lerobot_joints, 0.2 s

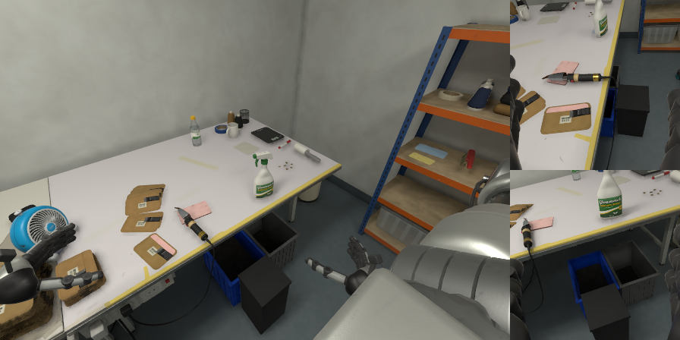R joints -35 87 -60 125 -76 -92 -121, 274 -459 218, 95 -24 -21, -26 -96 -8, 126, tips 0 -75 145, 23 74 147, 0 74 147, -23 74 147. L joints 26 3 -2 100 72 -86 27, 638 75 294, 23 -93 -28, -96 -18 -20, 126, tips 0 76 145, 23 -74 147, 0 -74 147, -23 -74 147. Torso joints 840. Base. Head -39 36. Camera 118 -51 787, 63 -51 -59, -63 -78 0
{"right_j1.pos": -35.4, "right_j2.pos": 86.5, "right_j3.pos": -60.0, "right_j4.pos": 124.8, "right_j5.pos": -75.8, "right_j6.pos": -91.9, "right_j7.pos": -120.7, "right_grip.pos": 100, "right_thumb_x.pos": 0.0, "right_thumb_y.pos": -75.3, "right_thumb_z.pos": 145.1, "right_index_x.pos": 23.0, "right_index_y.pos": 73.6, "right_index_z.pos": 146.8, "right_middle_x.pos": 0.0, "right_middle_y.pos": 73.6, "right_middle_z.pos": 146.8, "right_ring_x.pos": -23.0, "right_ring_y.pos": 73.6, "right_ring_z.pos": 146.8, "left_j1.pos": 26.2, "left_j2.pos": 3.5, "left_j3.pos": -2.4, "left_j4.pos": 99.8, "left_j5.pos": 71.9, "left_j6.pos": -85.9, "left_j7.pos": 26.9, "left_grip.pos": 100, "left_thumb_x.pos": 0.0, "left_thumb_y.pos": 75.8, "left_thumb_z.pos": 144.9, "left_index_x.pos": 23.0, "left_index_y.pos": -74.1, "left_index_z.pos": 146.5, "left_middle_x.pos": 0.0, "left_middle_y.pos": -74.1, "left_middle_z.pos": 146.5, "left_ring_x.pos": -23.0, "left_ring_y.pos": -74.1, "left_ring_z.pos": 146.5, "t1.pos": 839.8, "forward.pos": 0.0, "left.pos": 0.0, "turn_left.pos": 0.0, "pan.pos": -38.7, "tilt.pos": 36.3}

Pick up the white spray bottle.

{"right_j1.pos": -35.5, "right_j2.pos": 86.7, "right_j3.pos": -60.0, "right_j4.pos": 124.4, "right_j5.pos": -75.7, "right_j6.pos": -91.8, "right_j7.pos": -120.0, "right_grip.pos": 100, "right_thumb_x.pos": 0.0, "right_thumb_y.pos": -75.3, "right_thumb_z.pos": 145.1, "right_index_x.pos": 23.0, "right_index_y.pos": 73.6, "right_index_z.pos": 146.8, "right_middle_x.pos": 0.0, "right_middle_y.pos": 73.6, "right_middle_z.pos": 146.8, "right_ring_x.pos": -23.0, "right_ring_y.pos": 73.6, "right_ring_z.pos": 146.8, "left_j1.pos": 26.2, "left_j2.pos": 3.3, "left_j3.pos": -2.7, "left_j4.pos": 99.8, "left_j5.pos": 71.5, "left_j6.pos": -85.8, "left_j7.pos": 27.0, "left_grip.pos": 100, "left_thumb_x.pos": 0.0, "left_thumb_y.pos": 75.8, "left_thumb_z.pos": 144.9, "left_index_x.pos": 23.0, "left_index_y.pos": -74.1, "left_index_z.pos": 146.5, "left_middle_x.pos": 0.0, "left_middle_y.pos": -74.1, "left_middle_z.pos": 146.5, "left_ring_x.pos": -23.0, "left_ring_y.pos": -74.1, "left_ring_z.pos": 146.5, "t1.pos": 839.8, "forward.pos": 0.0, "left.pos": -18.7, "turn_left.pos": 0.5, "pan.pos": -38.7, "tilt.pos": 36.3}
